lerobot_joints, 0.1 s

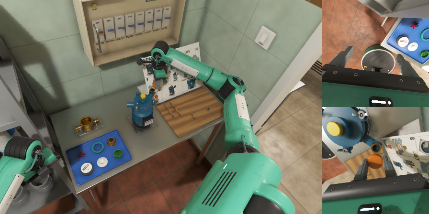R joints 76 63 -63 87 -98 104 149, 610 -485 231, 0 0 -100, 80 -60 0, 37. L joints 86 36 -82 97 -93 96 -119, 609 155 205, 0 0 -100, 0 -100 0, 110. Torso joints 634. Base. Camera 155 158 996, 34 -54 -77, -78 -62 9
{"right_j1.pos": 75.7, "right_j2.pos": 63.0, "right_j3.pos": -62.6, "right_j4.pos": 87.1, "right_j5.pos": -97.5, "right_j6.pos": 103.9, "right_j7.pos": 148.6, "right_grip.pos": 33, "left_j1.pos": 86.2, "left_j2.pos": 35.6, "left_j3.pos": -81.6, "left_j4.pos": 96.6, "left_j5.pos": -92.5, "left_j6.pos": 96.5, "left_j7.pos": -119.4, "left_grip.pos": 100, "t1.pos": 634.3, "forward.pos": 0.0, "left.pos": 0.0, "turn_left.pos": 0.0}

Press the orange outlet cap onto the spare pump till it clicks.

{"right_j1.pos": 75.7, "right_j2.pos": 60.6, "right_j3.pos": -63.0, "right_j4.pos": 85.0, "right_j5.pos": -98.7, "right_j6.pos": 103.3, "right_j7.pos": 148.7, "right_grip.pos": 24, "left_j1.pos": 86.2, "left_j2.pos": 35.6, "left_j3.pos": -81.6, "left_j4.pos": 96.7, "left_j5.pos": -92.5, "left_j6.pos": 96.5, "left_j7.pos": -119.3, "left_grip.pos": 100, "t1.pos": 634.3, "forward.pos": -0.1, "left.pos": 0.0, "turn_left.pos": 0.0}
